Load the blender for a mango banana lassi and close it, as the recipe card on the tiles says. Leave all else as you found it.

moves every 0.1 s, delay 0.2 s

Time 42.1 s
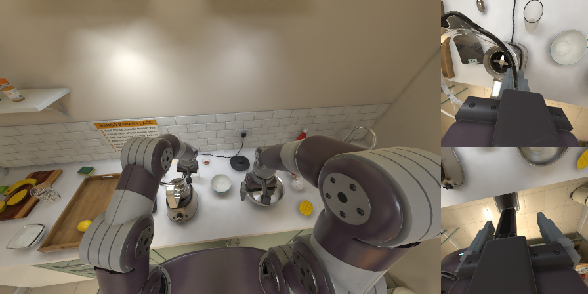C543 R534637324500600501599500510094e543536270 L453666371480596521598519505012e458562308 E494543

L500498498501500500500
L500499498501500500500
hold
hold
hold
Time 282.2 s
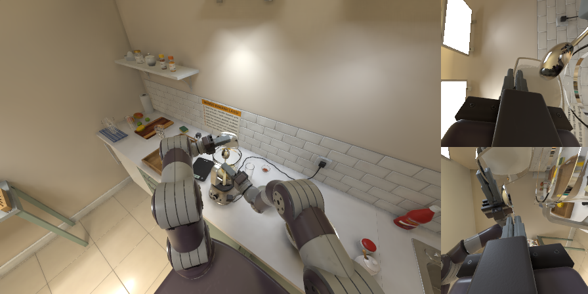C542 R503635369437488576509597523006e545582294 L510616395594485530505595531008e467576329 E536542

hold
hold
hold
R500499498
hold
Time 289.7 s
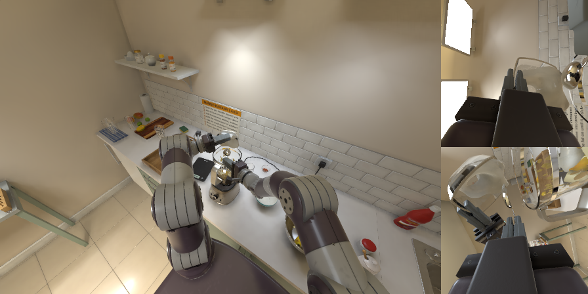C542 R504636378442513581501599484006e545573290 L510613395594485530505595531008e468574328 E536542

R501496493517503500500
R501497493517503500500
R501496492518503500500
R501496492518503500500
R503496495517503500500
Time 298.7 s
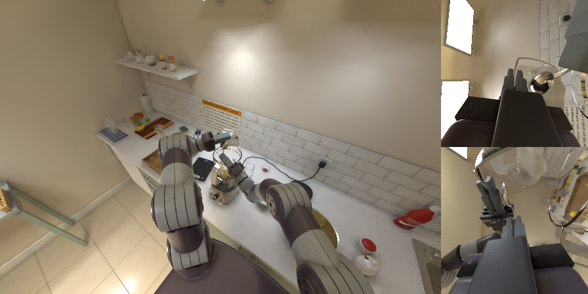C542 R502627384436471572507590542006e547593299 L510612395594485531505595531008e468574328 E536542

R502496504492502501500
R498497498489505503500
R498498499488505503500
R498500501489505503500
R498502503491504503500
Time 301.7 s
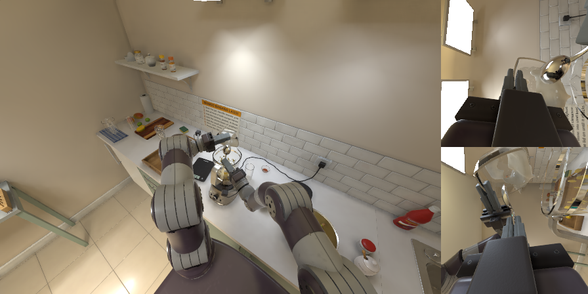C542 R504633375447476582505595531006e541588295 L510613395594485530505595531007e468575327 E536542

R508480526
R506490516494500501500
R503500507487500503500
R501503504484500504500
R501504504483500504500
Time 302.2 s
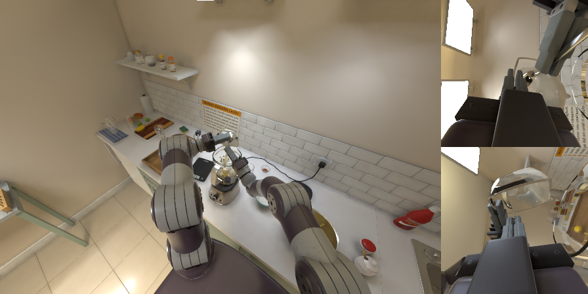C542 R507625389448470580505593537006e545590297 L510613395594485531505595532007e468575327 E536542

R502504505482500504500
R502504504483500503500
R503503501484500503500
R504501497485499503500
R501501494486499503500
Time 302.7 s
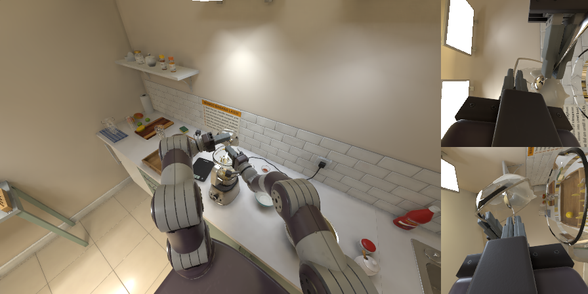C542 R508628392449491585498600509006e545584296 L510613395594485530505595532007e468575327 E536542

R499502492486500503500
R500503489487500503500
R502504487489499502500
R500506486492499502500
R497508485495500501500
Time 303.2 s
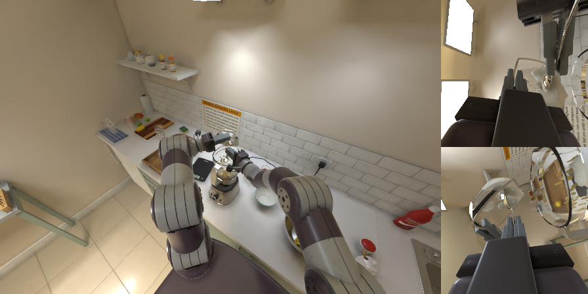C542 R509630390448511585492598482006e546576292 L510613395594485530505595531007e468575327 E536542

R496511483500500500500
R496512483503500499500
R498508489
R499502495
hold
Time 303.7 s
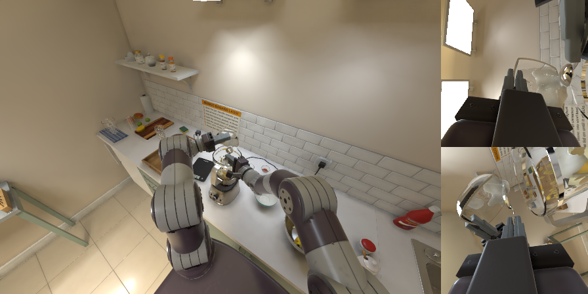C542 R508636382448516584491597476006e545574290 L510613395594485530505595531007e468575327 E536542

hold
hold
hold
hold
hold
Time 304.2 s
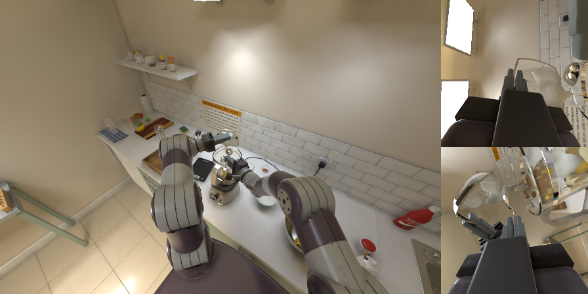C542 R507637382448516584491597477006e545574290 L510613395594485530505595531007e468575327 E536542

hold
hold
hold
hold
hold
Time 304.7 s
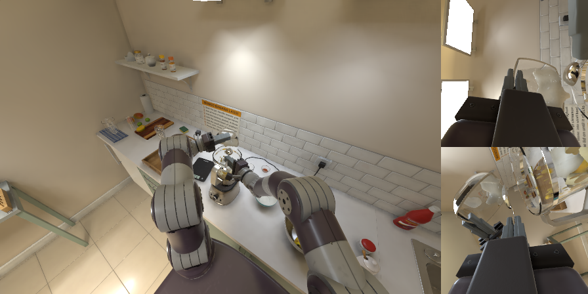C542 R507637382448516584491597477006e545574290 L510613395594485530505595531007e468575327 E536542

hold
hold
hold
R499498496507499499500
R497497494513499497500
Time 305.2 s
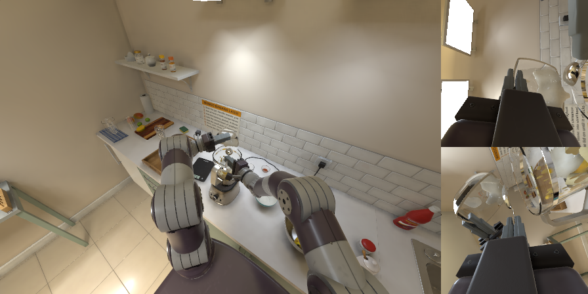C542 R507637382448516584491597477006e545574290 L510613395594485530505595531007e468575327 E536542

R495497493516499496500
R495497493516499496500
R496498493515499497500
R496498492515498497500
R495498492516498496500
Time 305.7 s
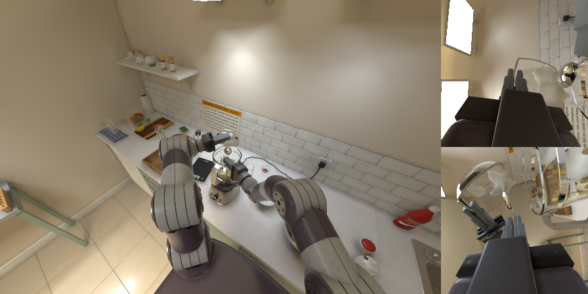C542 R505636380447498585498600500006e543581293 L510613395594485530505595531007e468575327 E536542

R495497492516498496500
R495498492515499497500
R497496495515499497500
R502489511514499497500
R507482526511499498500
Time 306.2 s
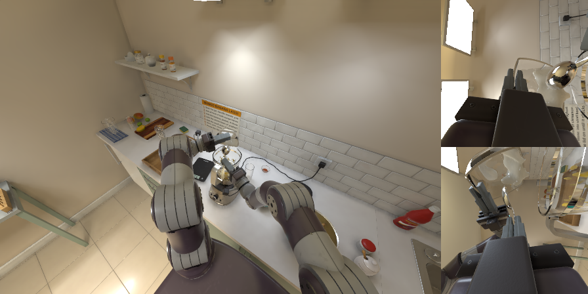C542 R503635377444480580504596526006e542588295 L510613395594485530505595531007e468575327 E536542

R508482525507500499500
R507485518
R505486513
R504488511
R503493507494500501500
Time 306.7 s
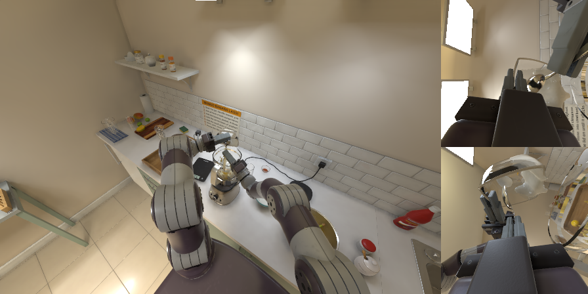C542 R505628387442469575506590543006e545595298 L510613395594485530505595531007e468575327 E536542

R502500503488500502500
R501501503484501503500
R501502504482501503500
R501502504482500503500
R501502503484500502500
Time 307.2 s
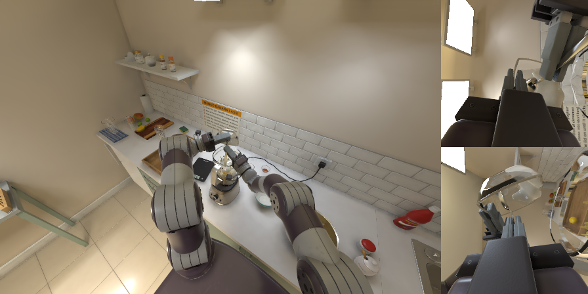C542 R506627392443481580503597525006e546588297 L510612395594485530505595532007e468575327 E536542

R501503501485501502500
R500503498486501502500
R500501497491500502500
hold
hold
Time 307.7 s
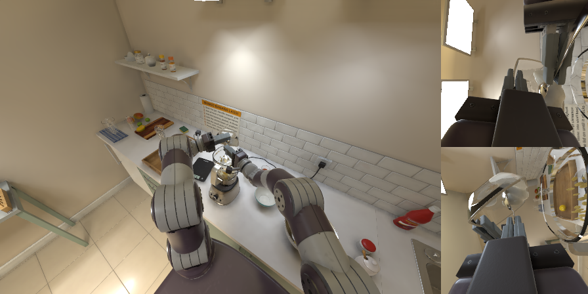C542 R506629394444502583499600497006e546581295 L510613395594485530505595531007e468575327 E536542

hold
hold
hold
hold
hold
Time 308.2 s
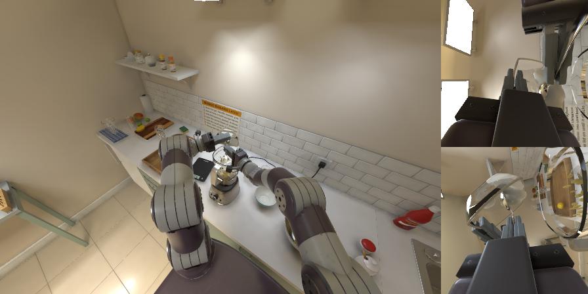C542 R506629394443503582499600495006e546581295 L510613395594485530505595531007e468575327 E536542

hold
hold
hold
hold
R499500495494500501500
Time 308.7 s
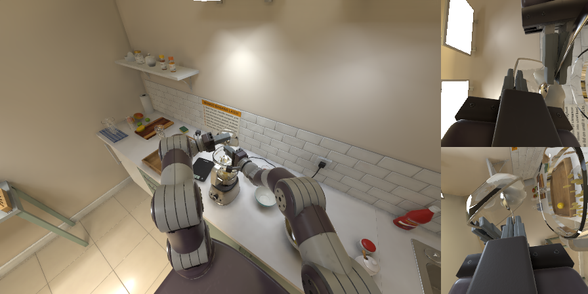C542 R506629394443503582499600495006e546581295 L510613395594485530505595531007e468575327 E536542

R498502492488500502500
R498503489487500502500
R497503487489500501500
R497503488493500501500
R498504491496500500500
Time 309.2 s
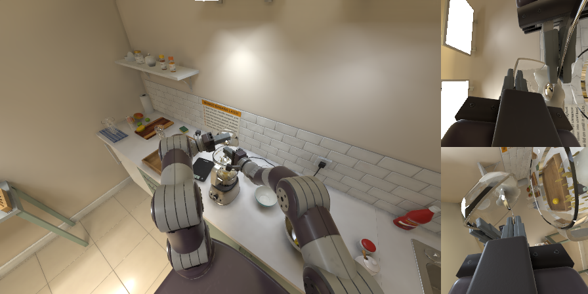C542 R505631391443513581496598482006e546577293 L510613395594485530505595531007e468575327 E536542

R498504492498500500500
R498504491498500500500
R499505489500500500500
R499505489
R498505489502500500500
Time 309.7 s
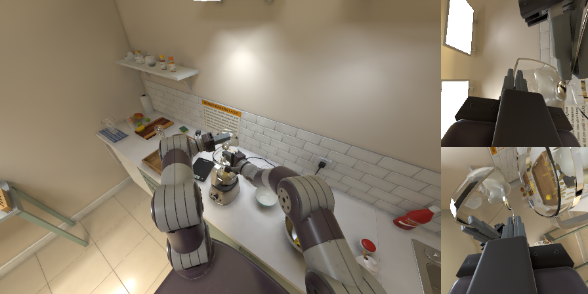C542 R504634386443520580496596473006e545574291 L510613395594485530505595531007e468575327 E536542

R498505489503500500500
R499503493
hold
hold
R501499498
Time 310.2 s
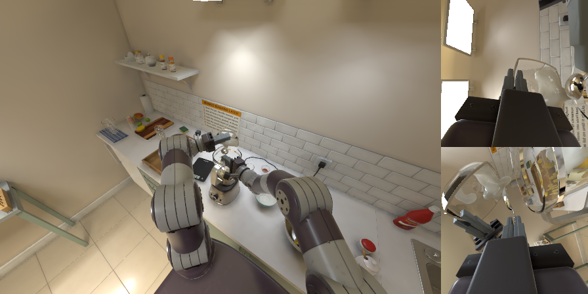C542 R503637383443517581496597476006e544575291 L510613395594485530505595531007e468575327 E536542

hold
hold
hold
hold
hold
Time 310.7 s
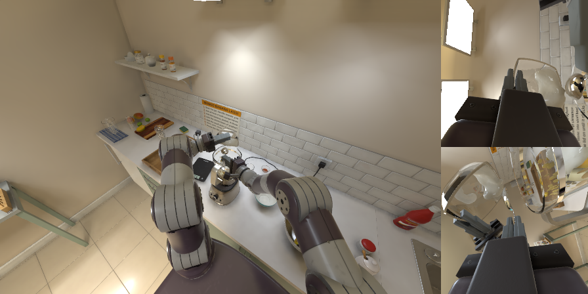C542 R503637383443517581496597476006e544575291 L510613395594485530505595531007e468575327 E536542

hold
hold
R498498496507500499500
R495496494513501499500
R494496493515502499500
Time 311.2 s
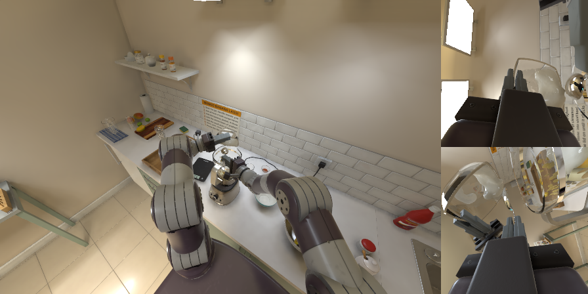C542 R503637383443517581496597476006e544575291 L510613395594485530505595531007e468575327 E536542

R495496494515502499500
R496497494515502499500
R495496493515502499500
R495496493516502499500 L501498498
R496494495515501499500
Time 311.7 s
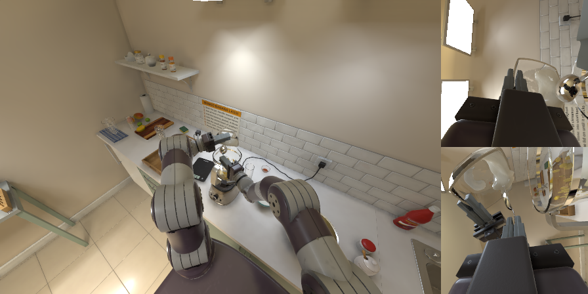C542 R501635381446497584498600502006e541581292 L510613395594485530505595531007e468575327 E536542

R502486509512497498500
R508477524510494497500
R509479530510498499500
R505487528510504502500
R501494517502505502500
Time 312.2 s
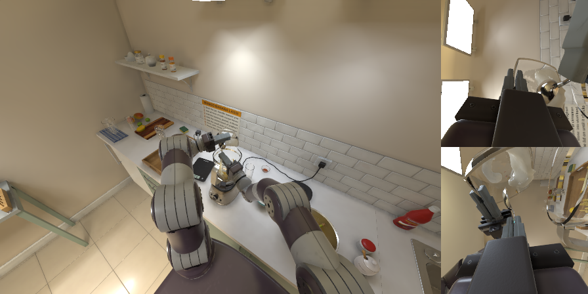C542 R501628387443477579501596529006e543591298 L510613395594485530505595531007e468575327 E536542

R500498505493502502500
R501498499489501501500
R501500499488501501500
R501501501487501501500
R500502502486501501500
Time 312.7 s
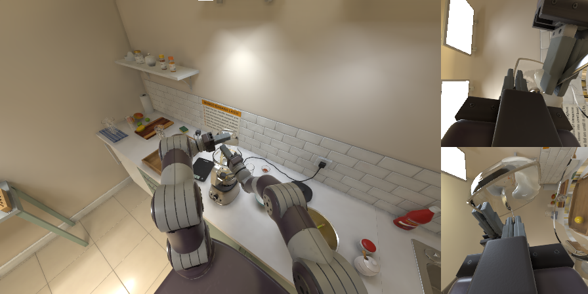C542 R502627393448480583499597523006e542589297 L510612395594485530505595532007e468575327 E536542

R499503501484500502500
R498502499484500502500
R498502496486501501500
R499502493488501501500
R500502492490500501500
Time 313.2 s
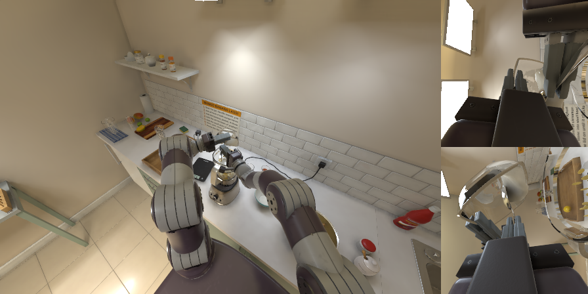C542 R501629394449499586496600498005e541583294 L510613395594485530505595531007e468575327 E536542

R499503491491499500500
R499505490493497498500
R499506489495494497500
R501506489496492496500
R503506489498492496500
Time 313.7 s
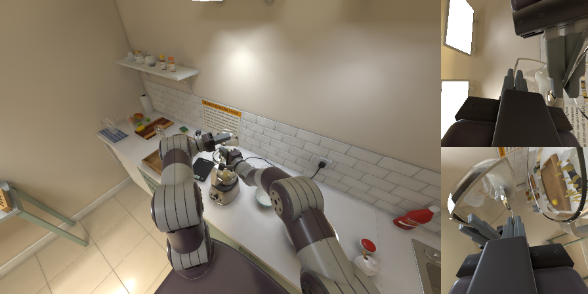C542 R500632391447516583497598479005e542576292 L510613395594485530505595531007e468575327 E536542

R504508486501491496500
R503510484504492497500
R504506486509498500500
R505500489513505503500
R506497490514509504500
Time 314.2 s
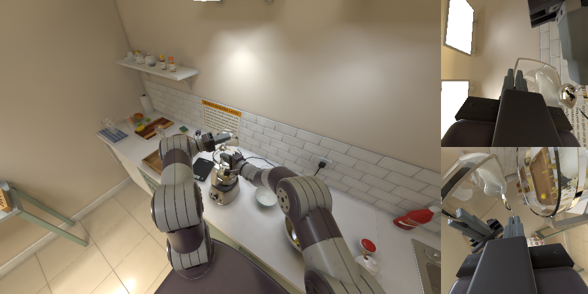C542 R501636385437521575507598479002e546576292 L510613395594485530505595531007e468575327 E536542

R506496490515510504500
R507496489515510504500
R508496489515510505500
R508496489515509505500
R508495492515509504500
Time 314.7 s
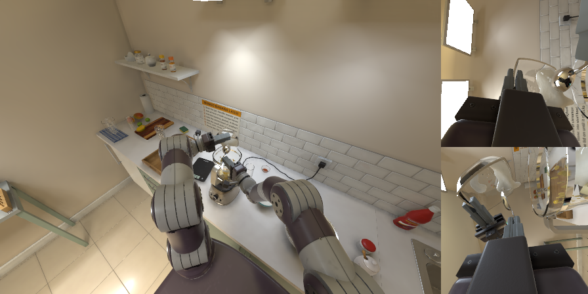C542 R505635380450493586499600507002e542583292 L510613395594485530505595531007e468575327 E536542

R509486507513506502500
R511476522510502500500
R511477527506500499500
R510484524
R506494516496500501500
